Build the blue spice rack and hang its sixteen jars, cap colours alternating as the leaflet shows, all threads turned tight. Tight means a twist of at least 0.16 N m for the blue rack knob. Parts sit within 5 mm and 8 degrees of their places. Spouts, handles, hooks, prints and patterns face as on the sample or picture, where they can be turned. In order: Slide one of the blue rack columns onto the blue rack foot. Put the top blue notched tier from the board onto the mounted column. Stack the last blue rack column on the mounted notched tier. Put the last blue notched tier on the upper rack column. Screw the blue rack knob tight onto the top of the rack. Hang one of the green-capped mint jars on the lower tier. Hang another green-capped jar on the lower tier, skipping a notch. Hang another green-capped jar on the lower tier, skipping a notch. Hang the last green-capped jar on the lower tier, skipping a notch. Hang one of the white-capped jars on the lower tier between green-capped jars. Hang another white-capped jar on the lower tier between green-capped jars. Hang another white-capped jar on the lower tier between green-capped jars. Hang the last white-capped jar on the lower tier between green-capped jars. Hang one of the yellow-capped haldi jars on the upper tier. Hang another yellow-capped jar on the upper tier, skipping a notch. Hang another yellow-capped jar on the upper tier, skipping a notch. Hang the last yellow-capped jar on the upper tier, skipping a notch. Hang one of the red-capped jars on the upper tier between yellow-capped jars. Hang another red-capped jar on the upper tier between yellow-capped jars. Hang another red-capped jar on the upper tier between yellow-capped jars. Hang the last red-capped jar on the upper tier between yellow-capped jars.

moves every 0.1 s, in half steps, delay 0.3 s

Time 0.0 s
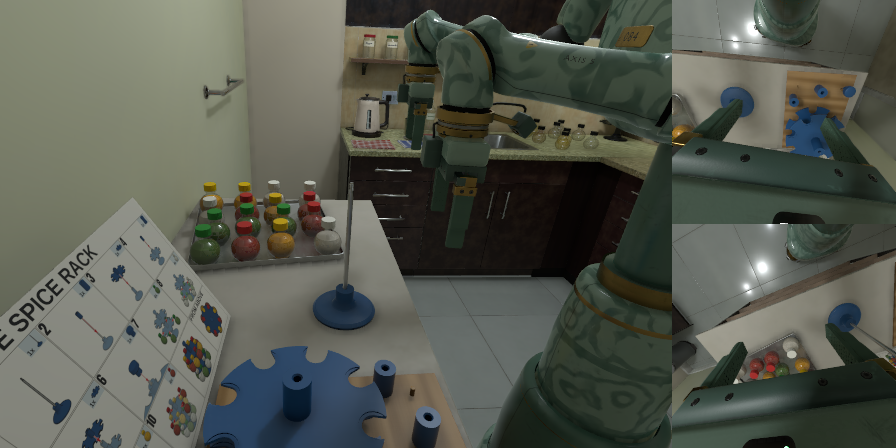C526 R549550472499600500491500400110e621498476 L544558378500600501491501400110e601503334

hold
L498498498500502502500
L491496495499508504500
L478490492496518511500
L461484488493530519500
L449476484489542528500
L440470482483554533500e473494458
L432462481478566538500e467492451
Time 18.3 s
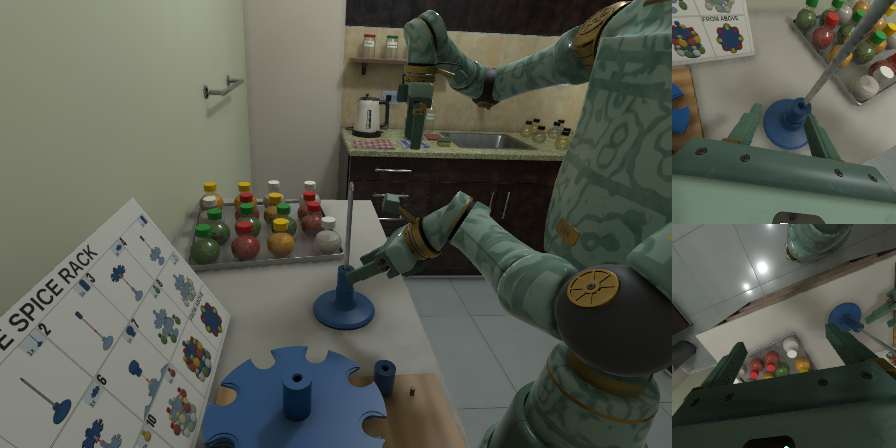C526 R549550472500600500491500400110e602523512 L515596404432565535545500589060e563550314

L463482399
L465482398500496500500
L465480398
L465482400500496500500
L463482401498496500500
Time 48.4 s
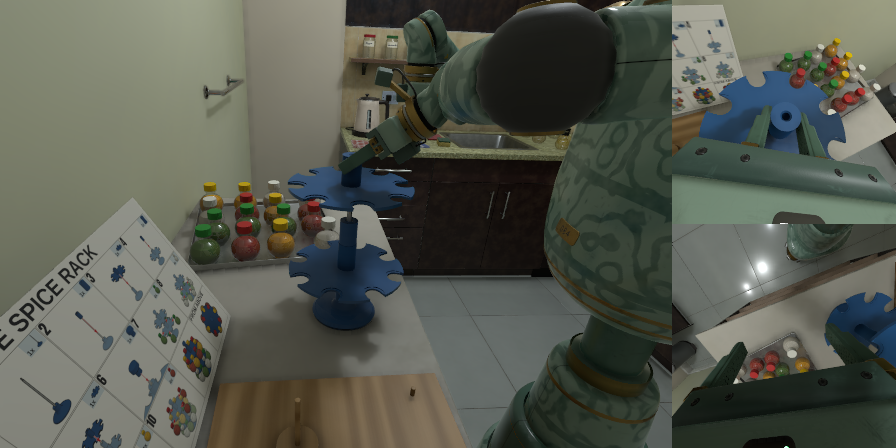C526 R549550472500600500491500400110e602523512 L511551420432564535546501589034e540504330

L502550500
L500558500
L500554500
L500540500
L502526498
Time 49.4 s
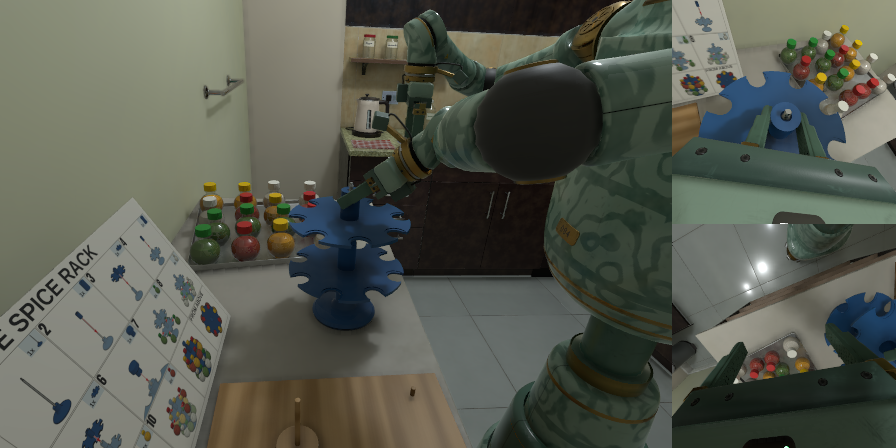C526 R549550472500600500491500400110e602522512 L511567420432564535546501589034e542514331

hold
hold
hold
hold
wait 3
L502496498
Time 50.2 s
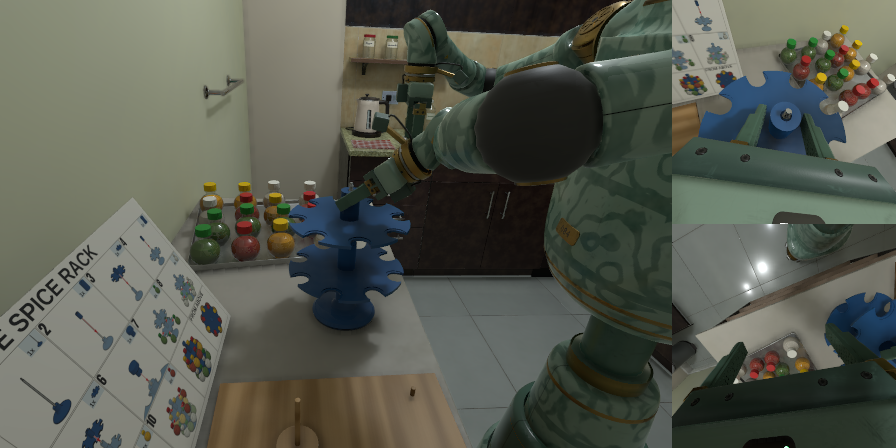C526 R549550472500600500491500400110e602523512 L511568420432564535546501589060e542514331

L509488494
L519476491
L533462480500498500500
L541456469502494498500
L539472453503486491500
L530496438504476487500
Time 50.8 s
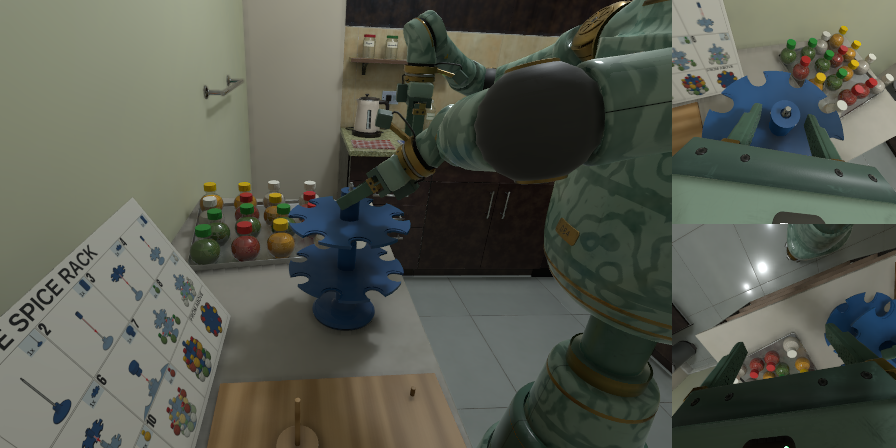C526 R549550472500600500491500400110e602523512 L513564419431564535546501589060e541512329

L523516431508470485500
L518528428507468483500
L516532424507466481500
L516530424507466481500
L518530424507466481500
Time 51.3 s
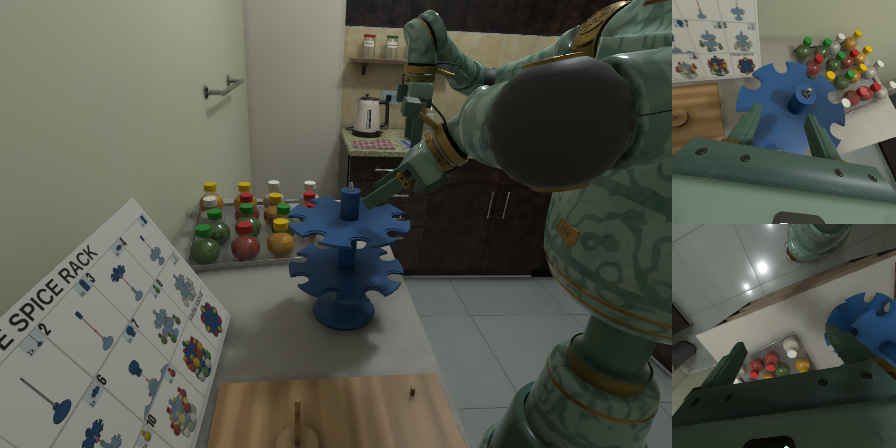C526 R549550472500600500491500400110e602523512 L521561406432568527532494595060e541513321

L518530424507466481500
L518530426507466481500
L518530426507466483500
L516532428509468482500
L516534428509468480500
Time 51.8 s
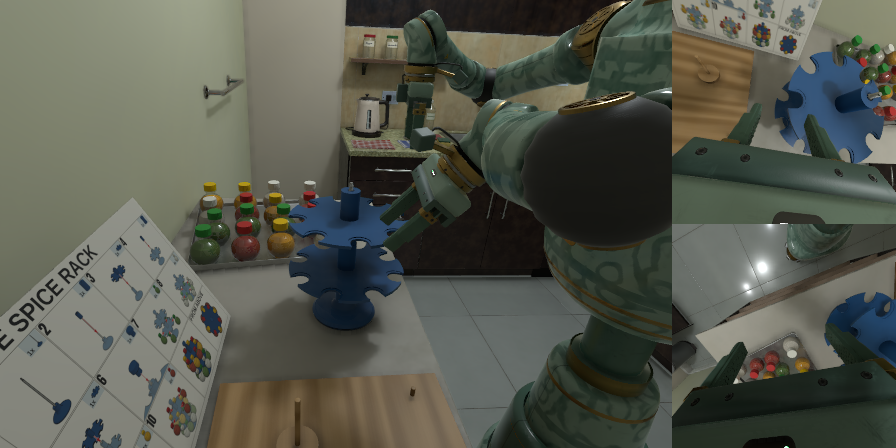C526 R549550472500600500491500400110e602523512 L526569384440579511497484599060e544518306

L516534428507466481500
L519534430507468481500
L517534432507468483500
L517538432507468483500
L517538432507468481500
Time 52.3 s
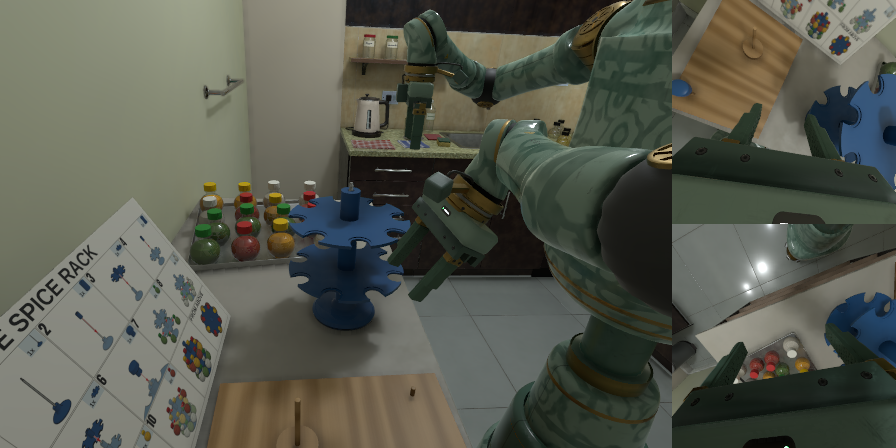C526 R549550472500600500491500400110e602523512 L530577367451587502468480593060e549520294

L517540434507468481500
L515540435507466483500
L516542436507466483500
L516542436507468483500
L516544438509468480500
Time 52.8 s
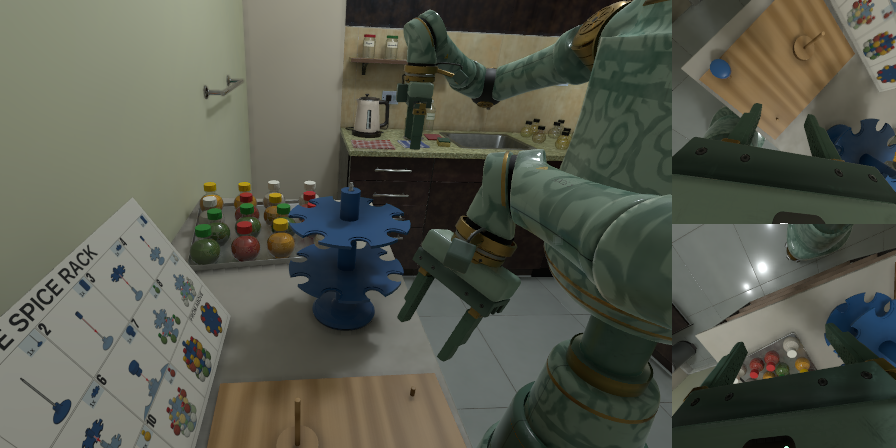C526 R549550472500600500491500400110e602523512 L535588348469595496436483575060e559522278

L516546438509468480500
L514546441507468483500
L515546443507470483500
L513544447507470483500
L511536458506476487500
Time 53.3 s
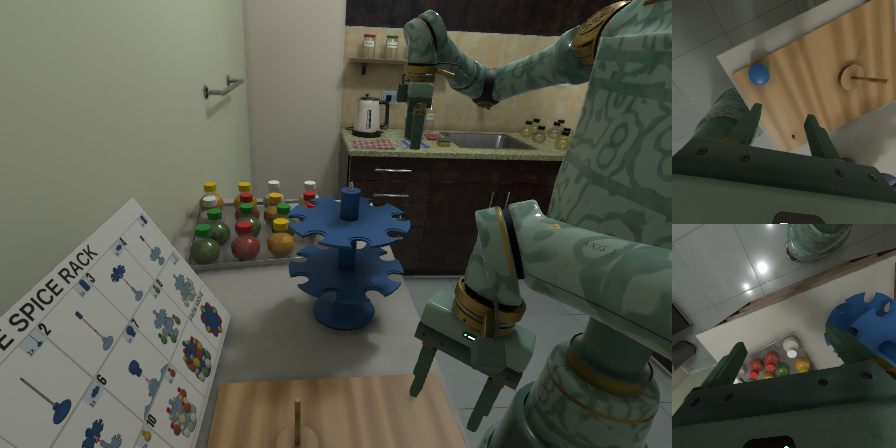C526 R549550472500600500491500400110e602523512 L539601331488599496415491551060e569522267

L507524470505484491500
L504512485
hold
hold
hold
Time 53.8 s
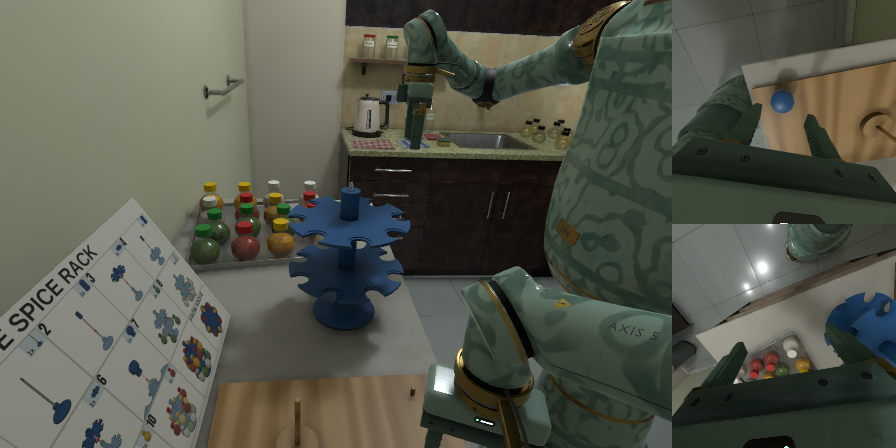C526 R549550472500600500491500400110e602523512 L541610320500600500405500532060e574522264

hold
L502510502
L502524502
L502542502
L500552502e491520518
L502546500
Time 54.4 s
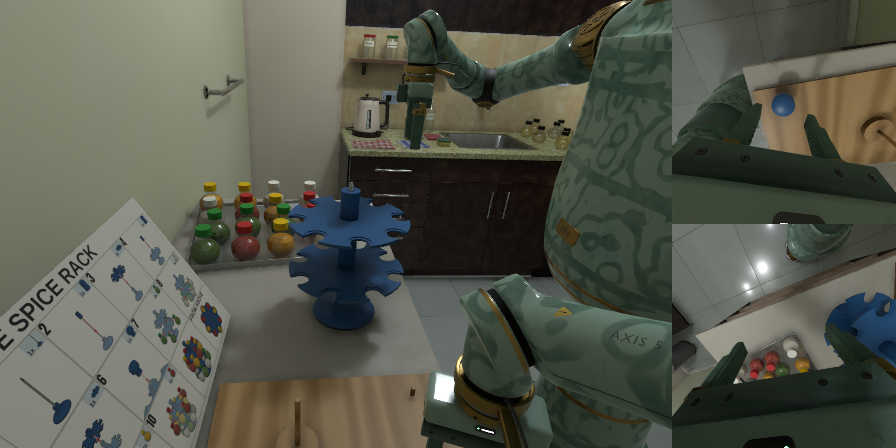C526 R549550472500600500491500400110e602523512 L542612320500600500405500532060e574524264

L500530500
L502516500
L500508502
hold
L500500500
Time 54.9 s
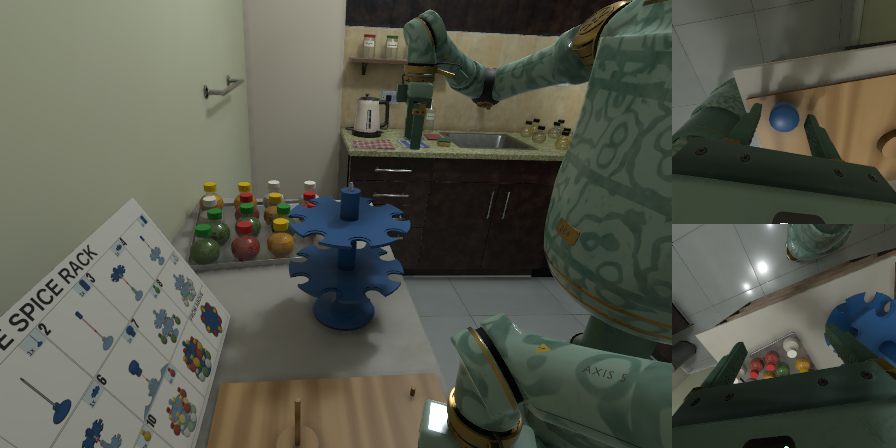C526 R549550472500600500491500400110e602522512 L542622320500600500405500532060e573528268

L500498500500498500460
L502500500500498500460
L500500500500500500460
L500500500500500500462
hold
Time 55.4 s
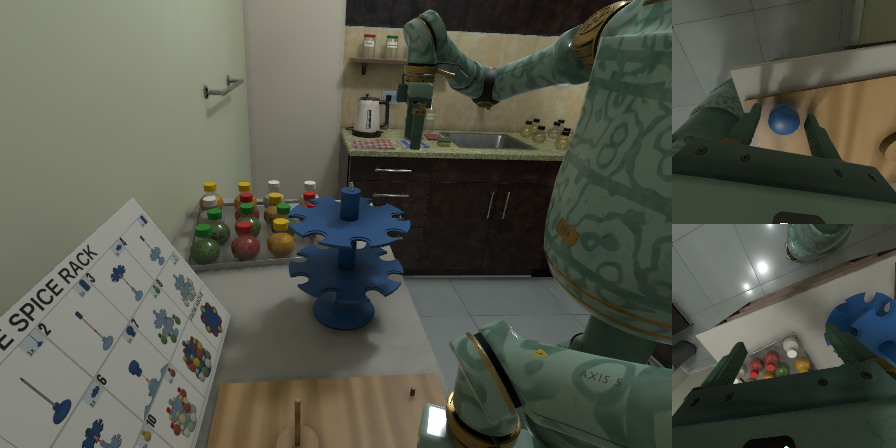C526 R549550472500600500491500400110e602522512 L542623320500600500405500531060e573528268

hold
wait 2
L502486500500498500500
L502470500500494500500
L500452502500482500500
L499442504500468500500
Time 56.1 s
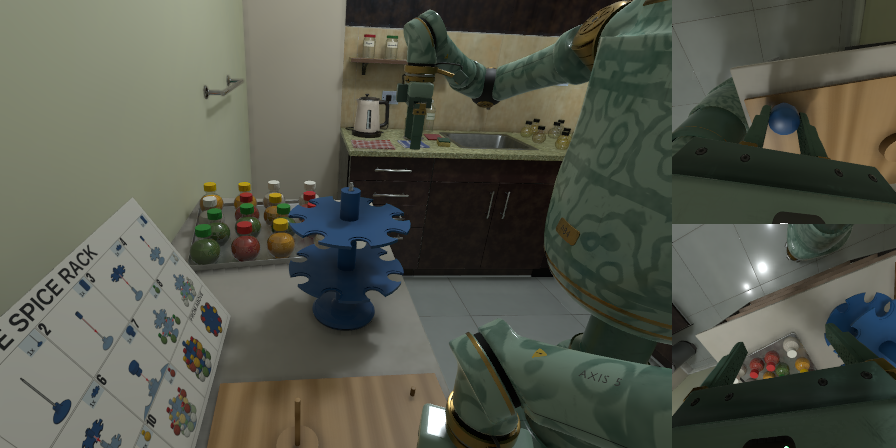C526 R549550472500600500491500400110e602523512 L542622320500600500405500530037e573528268

L497440509500462500500
L498442512500462500500
L495444519500462500500
L494446523500462500500
L493450528500462500500
